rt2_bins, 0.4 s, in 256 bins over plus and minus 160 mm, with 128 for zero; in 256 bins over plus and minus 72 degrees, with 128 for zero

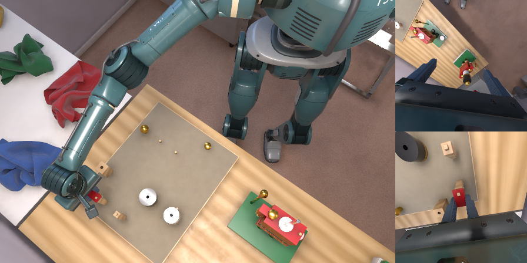R 480 -561 856, -1 2 -100, 86 -51 -2, 21. L 513 205 1315, 0 0 -100, 0 100 0, 110. Base. Camera 586 -240 1767, -34 -4 -94, -10 99 0

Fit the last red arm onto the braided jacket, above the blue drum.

0 128 128 143 128 128 128 229 128 128 128 128 128 128 0 128 128 128
